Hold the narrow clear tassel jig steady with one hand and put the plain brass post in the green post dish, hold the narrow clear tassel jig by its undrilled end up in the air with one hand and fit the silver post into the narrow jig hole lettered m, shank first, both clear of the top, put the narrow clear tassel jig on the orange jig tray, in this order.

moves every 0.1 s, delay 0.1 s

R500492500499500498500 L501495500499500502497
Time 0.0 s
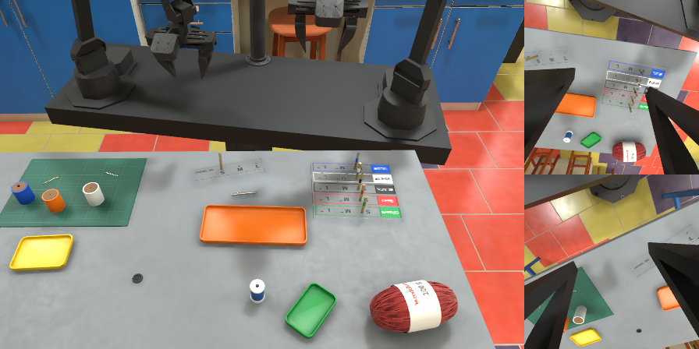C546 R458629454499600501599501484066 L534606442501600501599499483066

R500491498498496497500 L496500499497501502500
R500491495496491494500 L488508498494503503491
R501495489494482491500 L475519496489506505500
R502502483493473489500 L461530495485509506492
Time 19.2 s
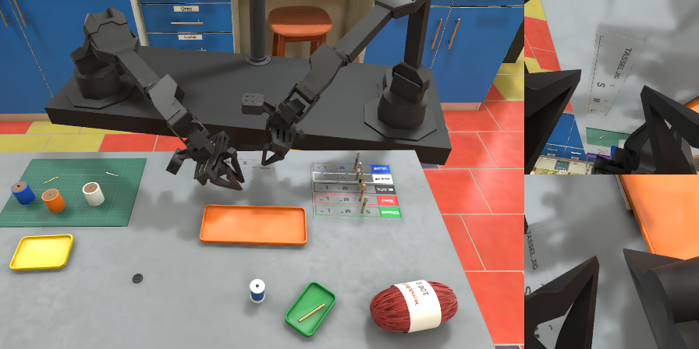C546 R490673407554583486488491401024 L501668428457590502486496401056

R466458505497505497500 L505489464498499488500
R451450506497507497500 L507489449498499483491
R441454509499508498500 L508491441497499479500
R435460511500508499500 L510495440497499478500
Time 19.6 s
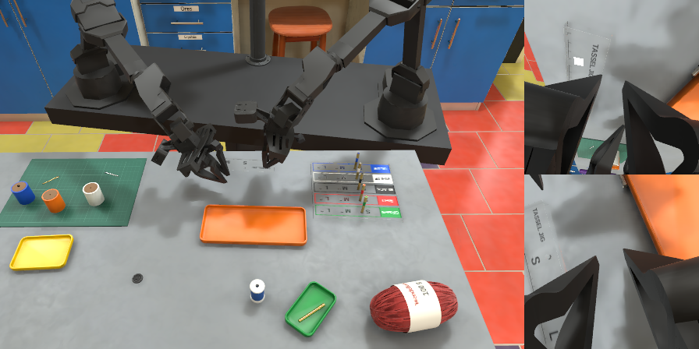C546 R476667410552584485483493402024 L503666416474596502486498401020

R434464515501508500500 L509501446496497480500
R435466517501508501500 L507507454495496482500
R439468518501507501500 L504508465495496487500
R445470516500506501500 L502505475496498491500
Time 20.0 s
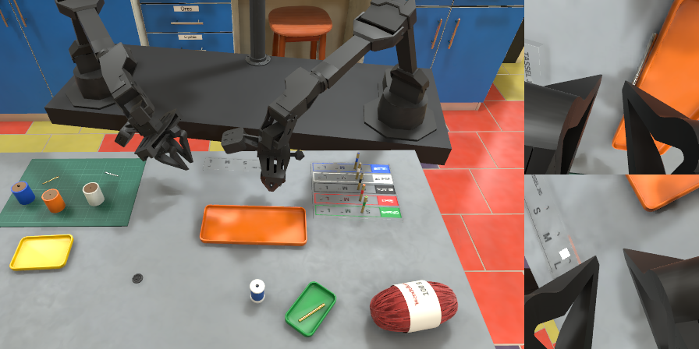C546 R455661416548586484474496404024 L507670401496600498489498401020

R456474513500504500500 L500499484
R469477509499503500500 L499495490498499499500
R483481505
R493483503
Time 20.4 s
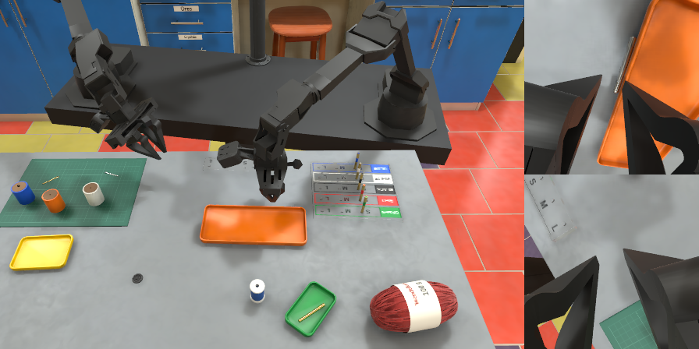C546 R443658419546587484470498405024 L507672398501600497490497401020

hold
hold
L497499500499500501497
L497505504499501501500
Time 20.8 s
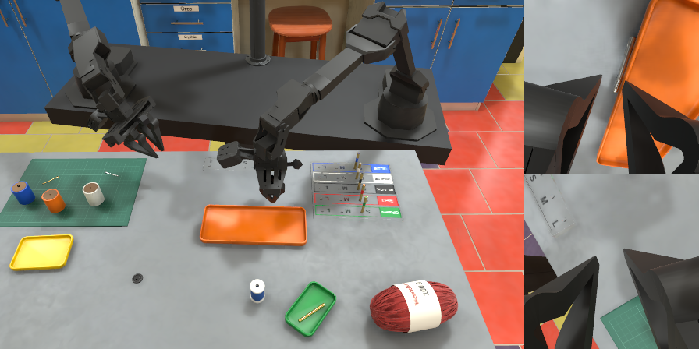C546 R442658420546588484470498405024 L507672398501600497490497401018

L496508504
L496508504
L497504502
hold
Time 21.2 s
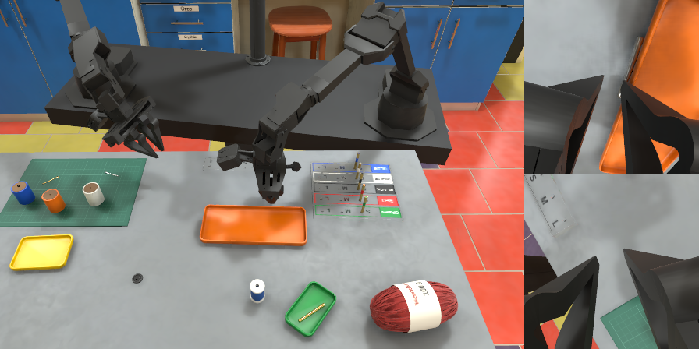C546 R442658420546588484470498405024 L506675399500600497489497401017

L498498500
hold
L498496499
L499495495
L499494490
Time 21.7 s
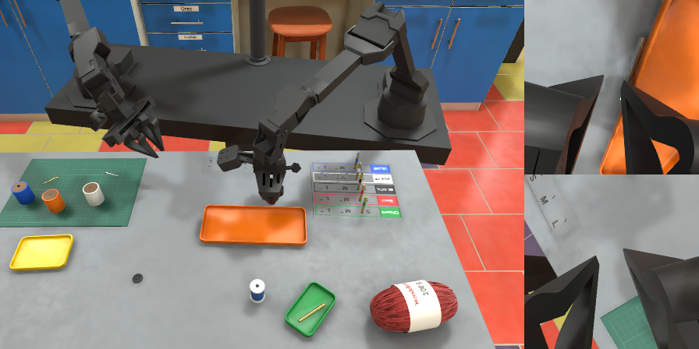C546 R442658420546588484470498405024 L507676399501600497489497401017

L499493486
L499492484
L498494486
L497496489498499502497
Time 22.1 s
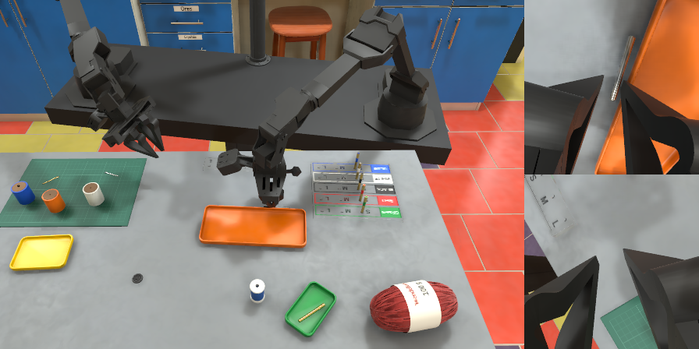C546 R442658420546588484470498405024 L507676396501600497489497401017

L498500495498500501500
L499503499499500501500
L499502501
hold
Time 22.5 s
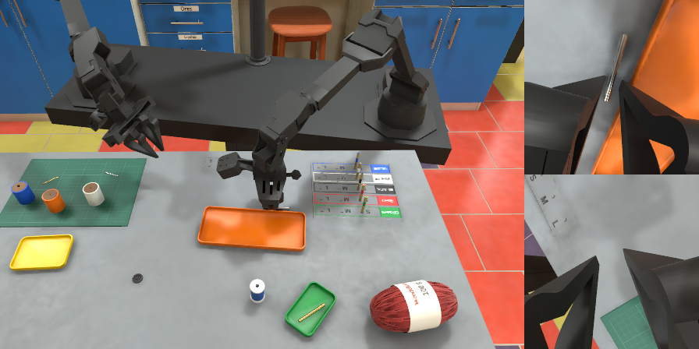C546 R442658420546588484470498405024 L507678395501600497489497401014

hold
hold
L498498500499500501486
hold
L499497498
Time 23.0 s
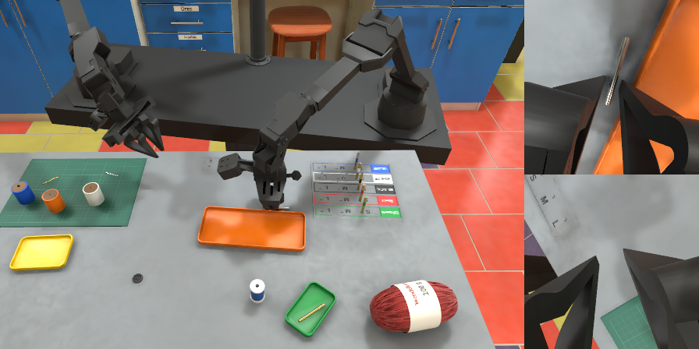C546 R442658420546588484470498405024 L507678396501600497489497401005

hold
L498487498
L496469498497500503500
L486463505497503503500
L469467515498509503500
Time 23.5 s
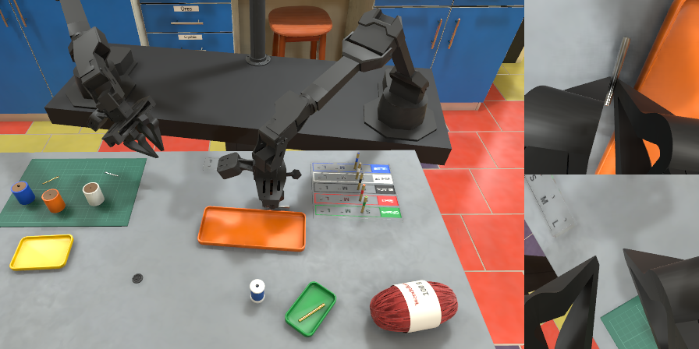C546 R442658420546588484470498405024 L507677396502600498489498401005

L453473526498514503500
L443483534499517502500
L443494537500517501500
L447498534500515501500
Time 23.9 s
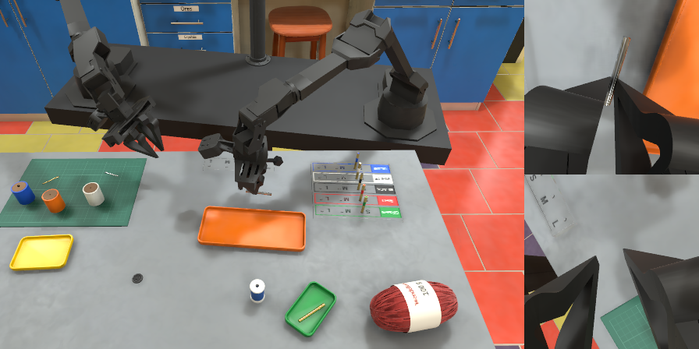C546 R442658420546588484470498405024 L492673406501600497473498404005

L456500526499512502500
L466502517499509503500
L477504510499506503500
L488506504499503502500
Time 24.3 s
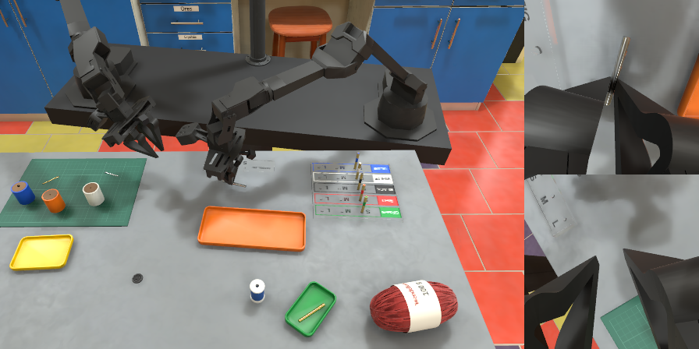C546 R442658420546588484470498405024 L481676414500600498461498408005

L494504500
L496500499
L497497499499500502510
L498496500499500501509
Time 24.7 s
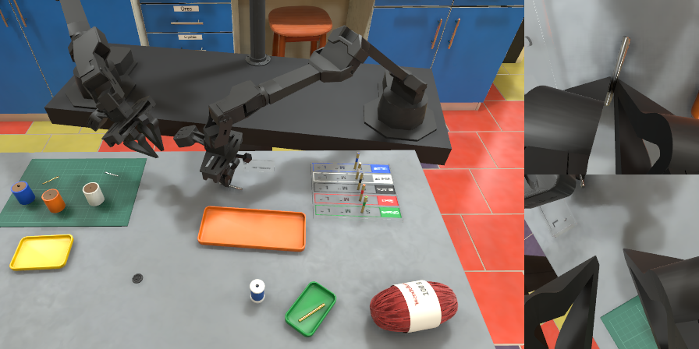C546 R442658420546588484470498405024 L479678413500600497461497408014

hold
hold
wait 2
R509489496497500499500 L497476501499500503514
R520493493 L497458502498500505530
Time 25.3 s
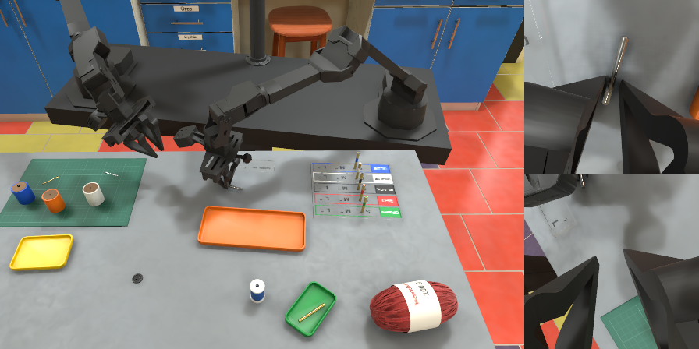C546 R442658420545588484470498405024 L479678413499600497461497408015

R538496490498500499500 L505450506500499510500
R554501489 L513447510502497517522
R562503490 L526456516505494524500
R564505492 L538468520506490527500
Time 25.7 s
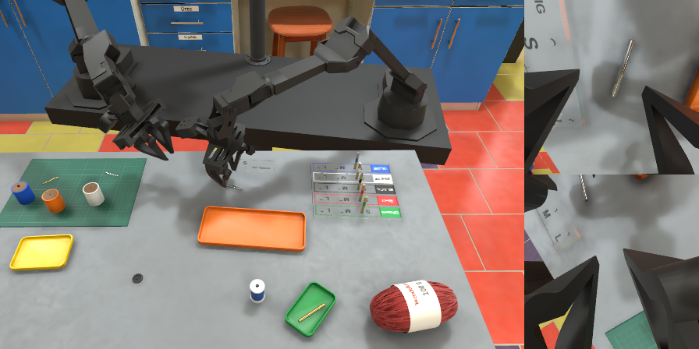C546 R453659417545588484469499405024 L482671417492600500462497408066

R561509492498499499500 L544478523505485528500
R557512491 L543484526504483527500
R552514490 L534488524502484522500
R546513489 L524489517500487516500
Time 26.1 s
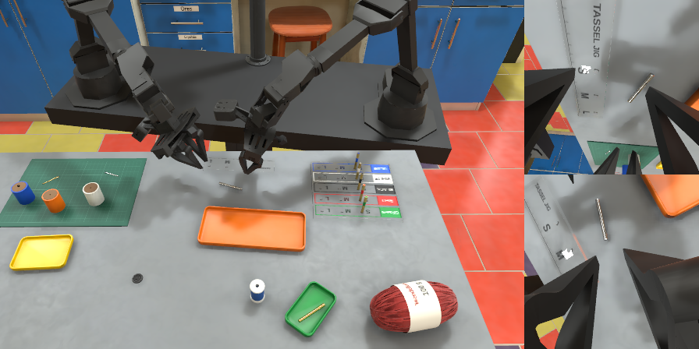C546 R472665416545588484469499405024 L497668424466594504477496403066

R536508491 L513489509
R526502493 L505488503499496507500
R515496494
hold
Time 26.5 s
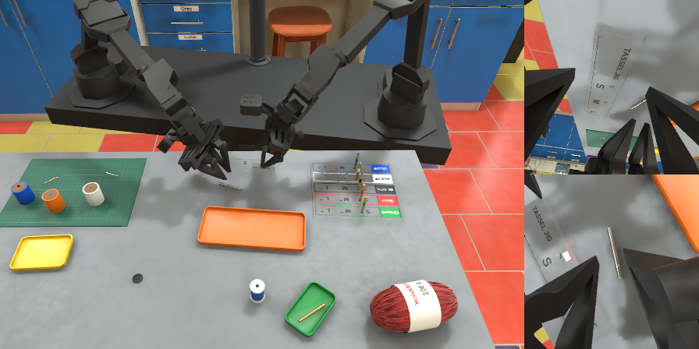C546 R482671414545588484470499405024 L502668428458591502486495401066

hold
L498486497498499503500
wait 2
R501487496497501497500 L499498498499500502500
R498488496496501497500 L499509499
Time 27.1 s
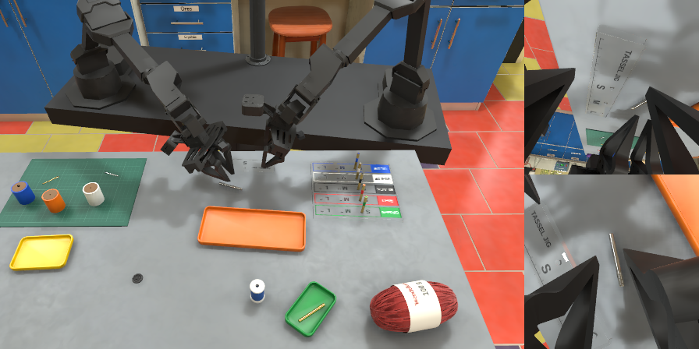C546 R483672413545588484470498405024 L502669428457590502486496401066

R496500497497501498500 L498517500500501501500
R495508497498501499500 L497520500500500500496
R497508497 L496516500
R499507498 L496512500500500501500
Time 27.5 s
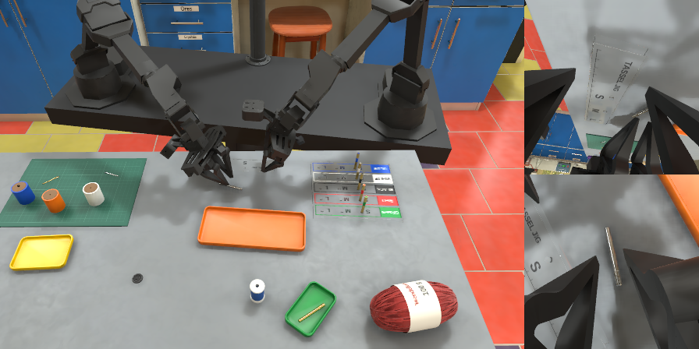C546 R482676413545588483469497405024 L502674428457590503485496401062

L496507501
hold
R501496498
hold
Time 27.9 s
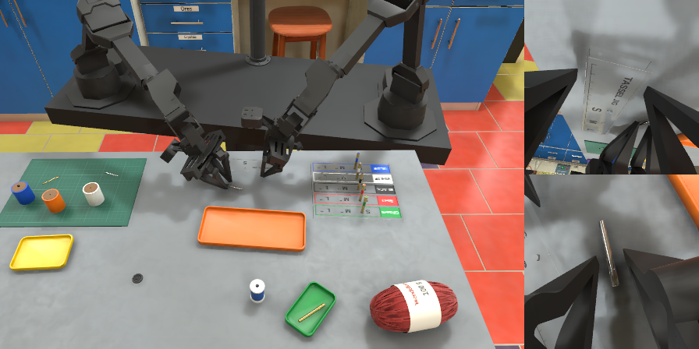C546 R481678413545588483469497405024 L501677429457590503485496401062

R501496498499500499489
R501495498499501499500
R501495497499501498486 L498497500499500501460
L498497500499500501460
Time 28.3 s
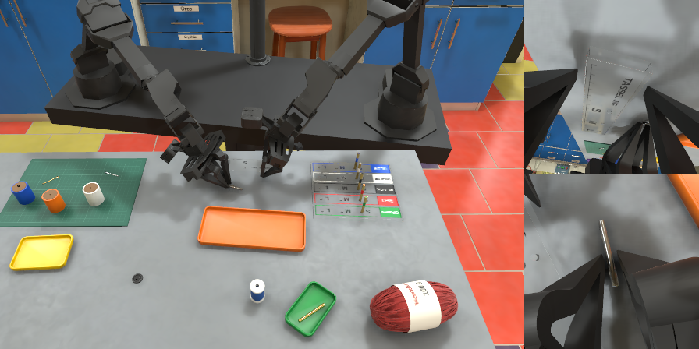C546 R481678413545588483469497405013 L501677429457590503485496401062

L498497500499500501460
L498497500499500501490
R500492498 L498497500499500501490
R500477499498501498500 L498497500499500501490
R498459499496499498500
R495446501491490498500
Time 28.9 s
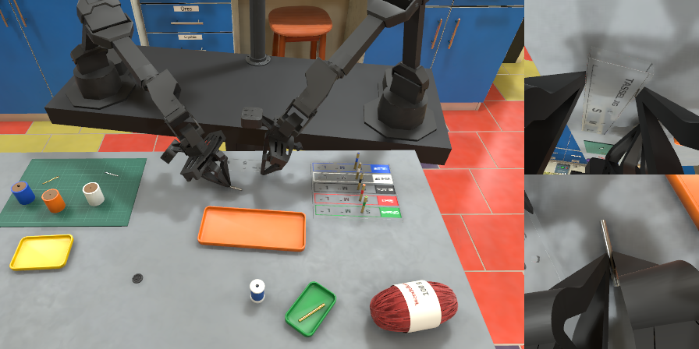C546 R481678413545588482468497405004 L501677428457590503485496401045

R493436501485479497500
R491439499479469496500
R490448498476464496500
R490454499475462497500
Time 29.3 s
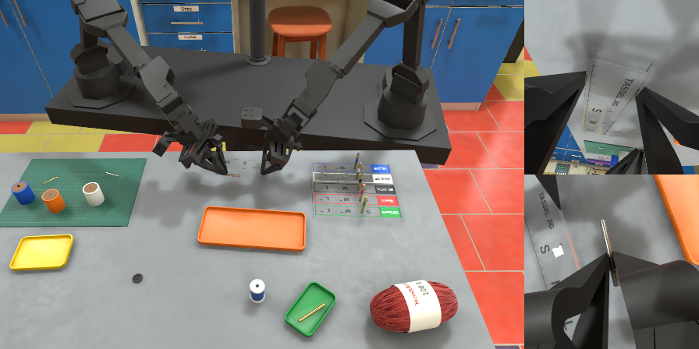C546 R479667415549585483495483402004 L501677428457590503485496401045

R491455500475460497500
R492453502474460497500
R492452502474459496500
R491452501474459496500
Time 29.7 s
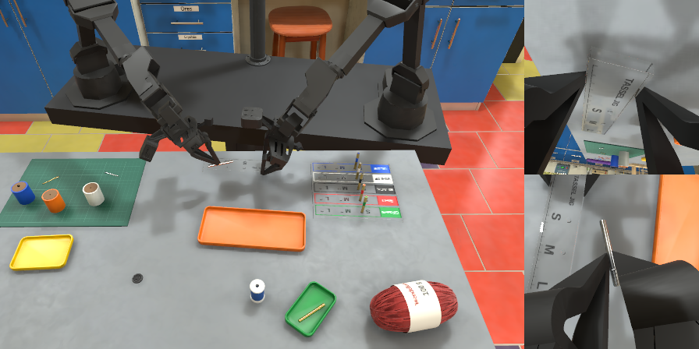C546 R476660415557581486540458419004 L501677428457590503485496401045

R490454501474459496500
R491454501474460496500
R493453501472461495500
R496456502470462494500
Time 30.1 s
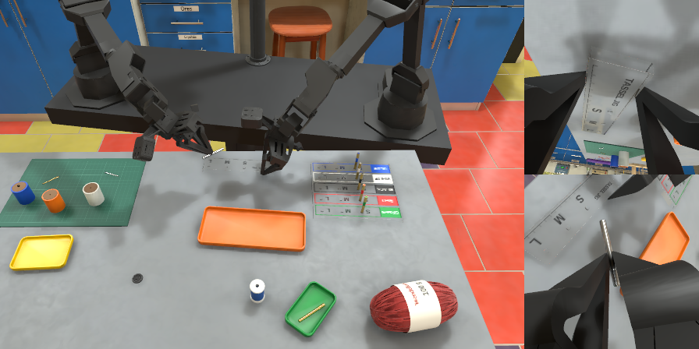C546 R472654416562578495571442461004 L501677428457590503485496401045

R498460502468463493500 L498494500
R500462500467464491500 L496481498499500502500
R502464500466465490500 L494465496498501503500
R502466500466466489500 L493452492497501504500
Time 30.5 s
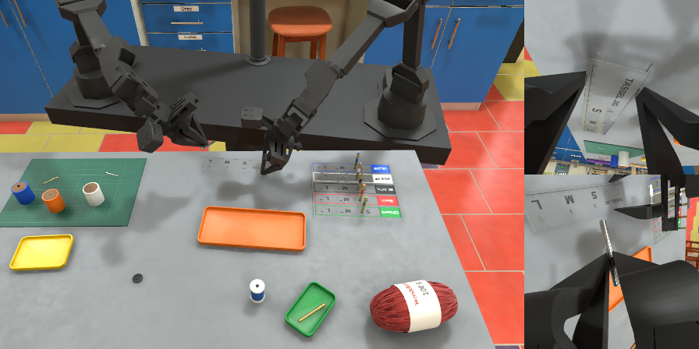C546 R472648417567574499573434516004 L501677429458591503486497401045

R502469501466466489500 L491443486496500506500
R503474501467466489500 L489448477497499508500
R503479501468467489500 L487457469499499509500
R503481500468467488500 L486464467500499509500
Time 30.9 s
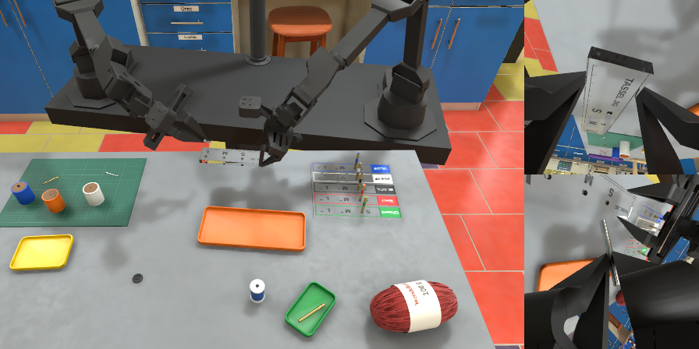C546 R472645417574567502549444566004 L500667426456590503485496401045

R504483499468467488500 L487473472500499508500
R504484498468466488500 L490483482
R505483498468467489500 L492486491
R507485499470469489500 L494486496
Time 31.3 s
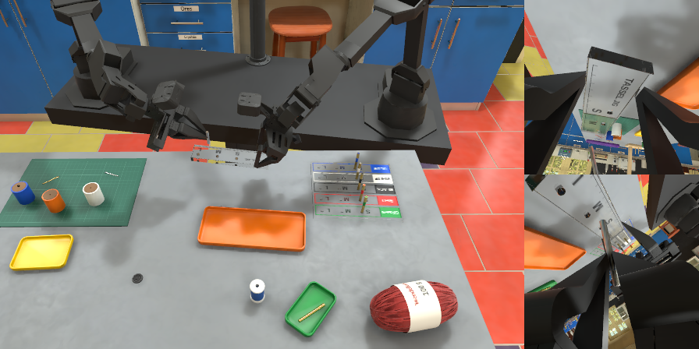C546 R473643418579561509511471595004 L497661418451587504486496401045

R509487500474473490500 L496486498498500503500
R511493500482482493500 L496486498
R512498498490491495500
R511497498
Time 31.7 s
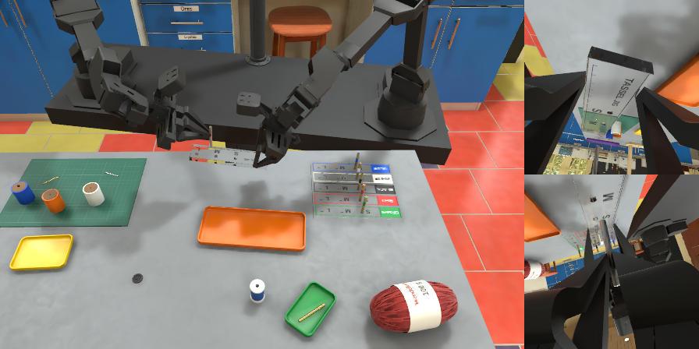C546 R475642418580558516483496598004 L497660418450587504485496401045

R509494499
hold
hold
hold
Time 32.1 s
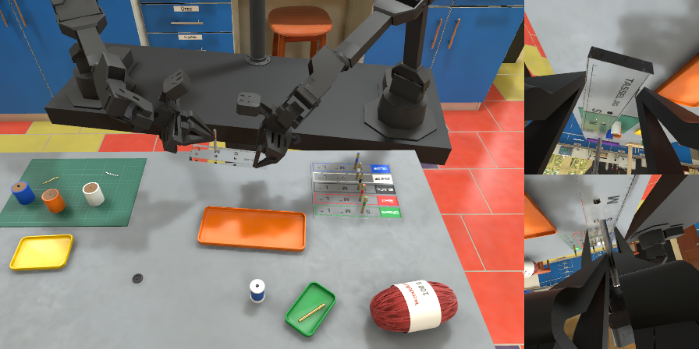C546 R477644418580558517480498598004 L497660418450587504485496401045

R503496498498500498509
R502502499498500499500
R502505499
R502505500498500499500
R502502501
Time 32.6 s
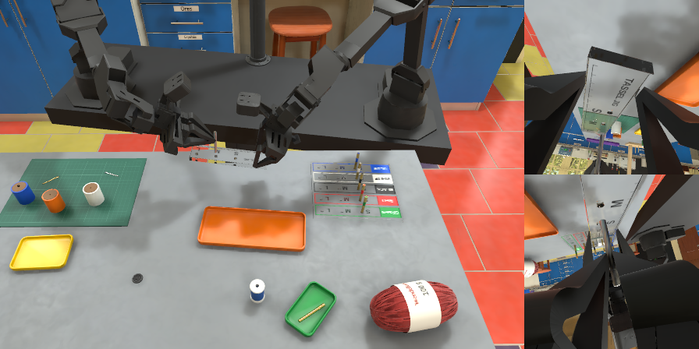C546 R477646417580558517480500598005 L497660418450587504485496401045

R503499501
R503496501
hold
hold
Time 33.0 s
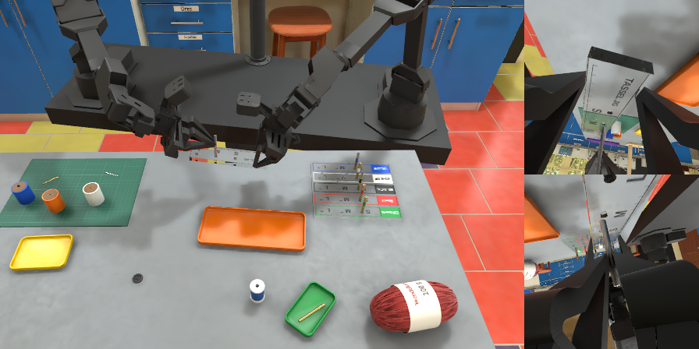C546 R477648417580558516480500598005 L497660418450587504485496401045

R502487501498500498500
R502481502497501498500
R502480502
hold
hold
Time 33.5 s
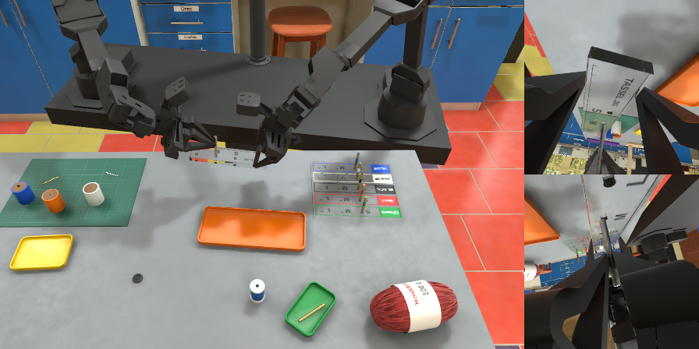C546 R477648418580558516480500598005 L497660418450587504485496401045

hold
R501476502
R502475503
hold
R502476503
hold
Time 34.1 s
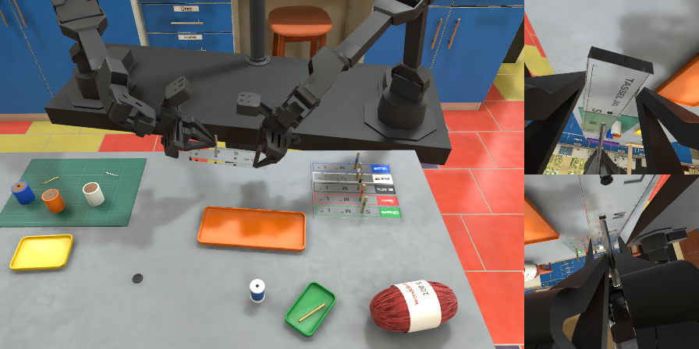C546 R477648418580558516480500598005 L497660418450587504485496401045

L496487498498500503500
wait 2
R500477501497500497500
R499479501
R499487500498500498500
R499495499499501498500
R499498498
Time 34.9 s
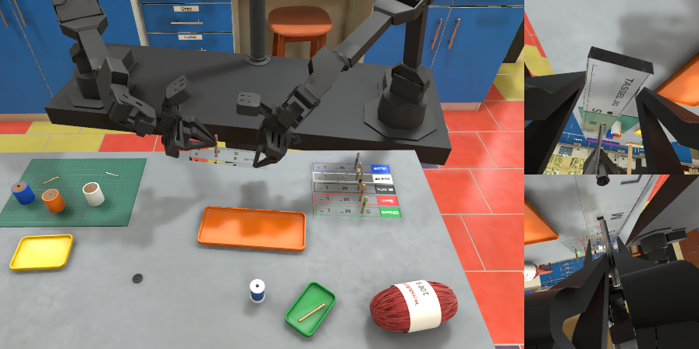C546 R477648418579558516480500598005 L497660418450587504485496401045

R499498497
R499497497
hold
hold
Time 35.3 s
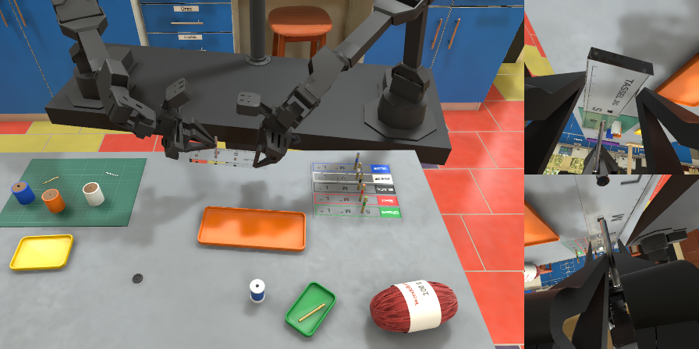C546 R477649418580558516481500598005 L497660418450587504485496401045

R499484498498500496500
R499474498497500493500
R498472499497500493500
hold
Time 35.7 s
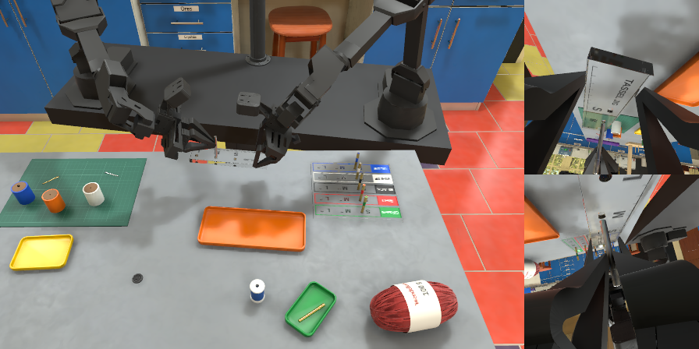C546 R477649418581556516480501598005 L497660418450587504485496401045

hold
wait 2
R500478500
R500481500
R500490500498501498500
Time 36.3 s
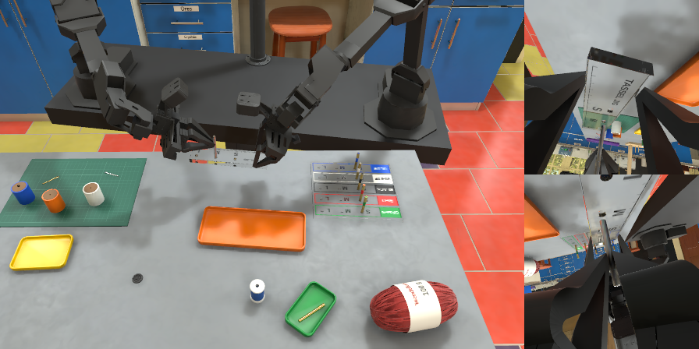C546 R476648418582555516480501598005 L497660418450587504485496401045

R500498500499501499500
R500500499500501499500
R500499499
R500499498
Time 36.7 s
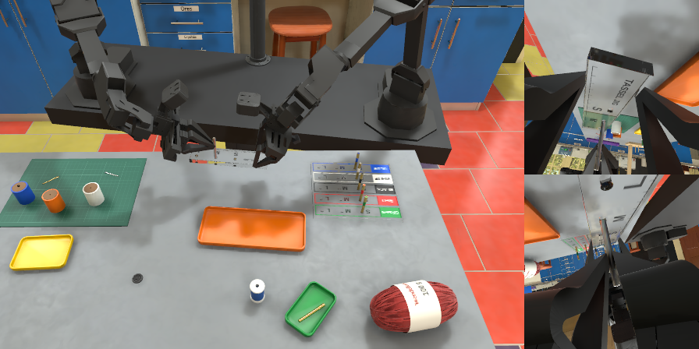C546 R476650418582555516481500598005 L497660418450587504485496401045

R500498498
hold
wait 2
R501496498
R501497498
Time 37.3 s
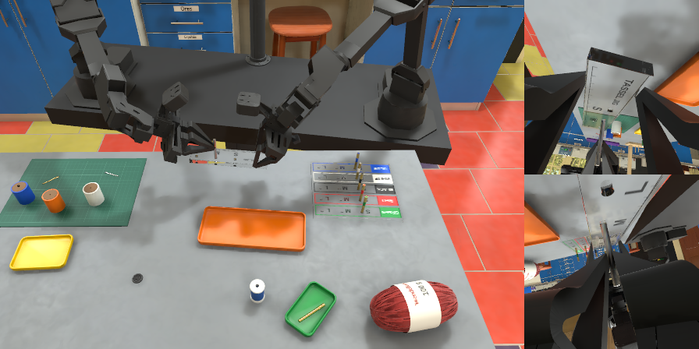C546 R476651418582555516480500598005 L497660418450587504485496401045

R500498498
R500499499
hold
hold
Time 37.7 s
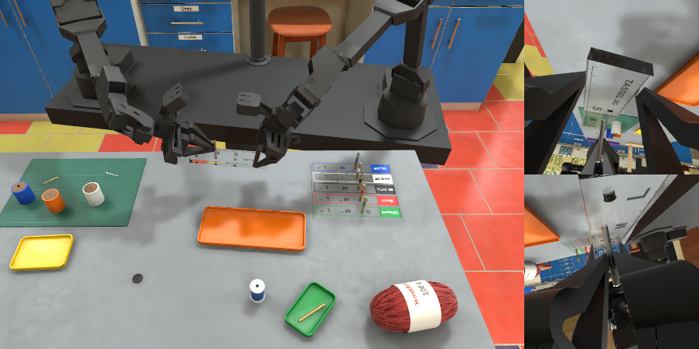C546 R476652418582555516480500598005 L497660418450587504485496401045

hold
R500495498500501499517
hold
hold
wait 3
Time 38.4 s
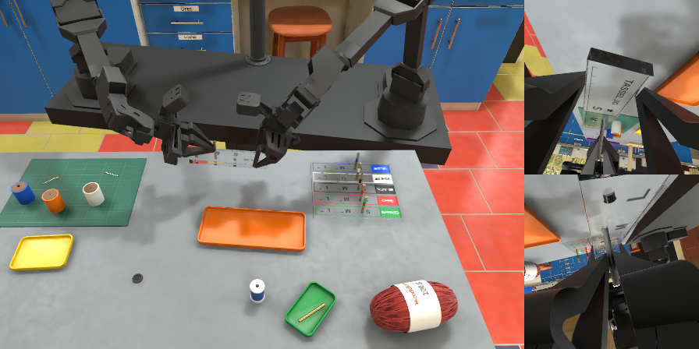C546 R476652418582555516481500598014 L497660418450587504485496401045

hold
hold
R499492498499500498500
R492480498498500498500
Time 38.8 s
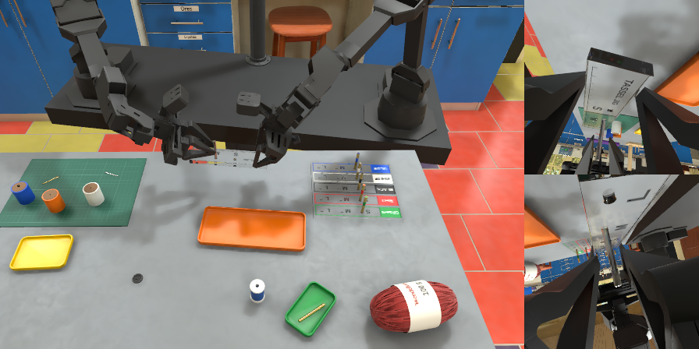C546 R476652418582555516481500598022 L497660418450587504485496401045

R483467498497500498500
R467456498496500498500
R453446499 L497487497
R444449501 L500489489
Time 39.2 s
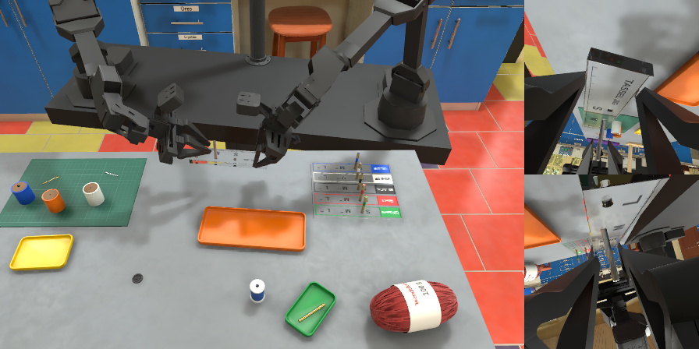C546 R471648418582555517480499598022 L497660418450587504485496401045

R442457504 L504492479499500502500
R453466506 L509494464499499501500
R467472508 L514497451
R482477507497499499500 L517498444498499500500
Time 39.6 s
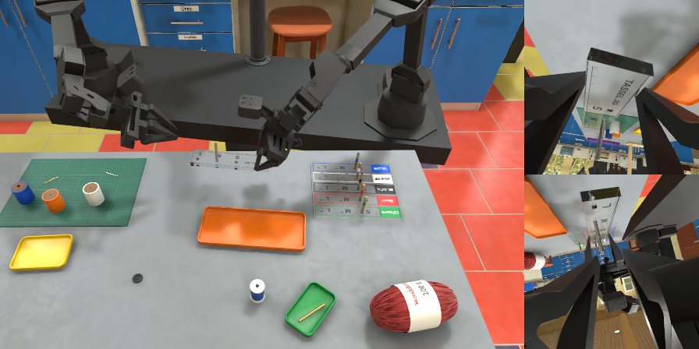C546 R453640418582555516481501598022 L499661412451587504485496401045

L518499442498499500500
R497482504 L516499444498499500500
L514498448498499500500
L512498451
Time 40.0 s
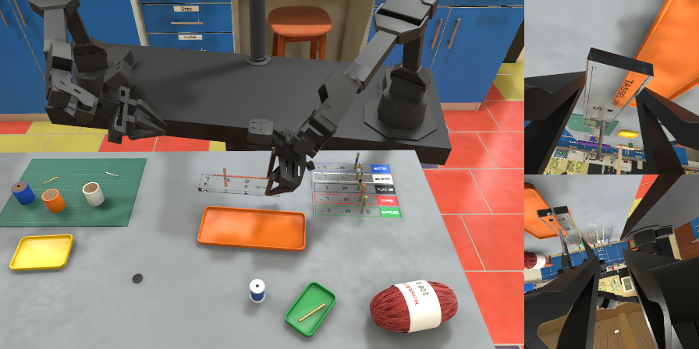C546 R450639419582555517480500598022 L505664395453588503486496401045

L511499454498500500500
L509499461
L507497470
L502494481
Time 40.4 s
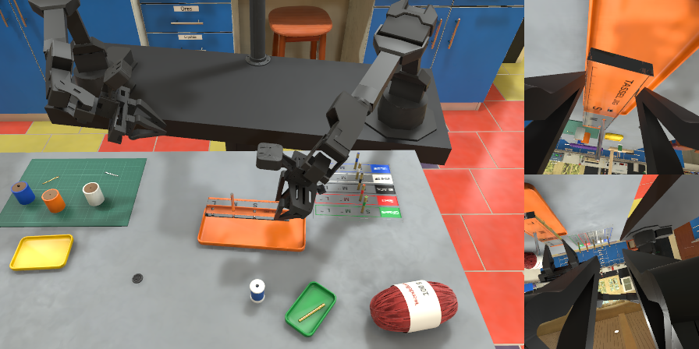C546 R450639419582555517480500598022 L510667381454589503486496401045

L499491489
hold
hold
L499498497
